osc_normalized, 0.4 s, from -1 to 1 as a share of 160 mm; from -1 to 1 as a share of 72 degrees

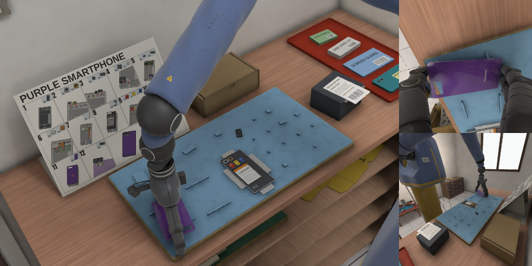R 615 248 39, 1 0 -100, 90 -44 1, 152, tips 0 -92 176, 15 91 178, -15 91 178. Camera -46 645 1034, 58 -45 -68, -67 -74 -8

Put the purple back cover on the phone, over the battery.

[0.000, 0.000, 0.021, 0.000, 0.000, 0.000, -1.00, 0.000, 0.000, 0.000, 0.000, 0.000, 0.000, 0.000, -0.007, 0.001]
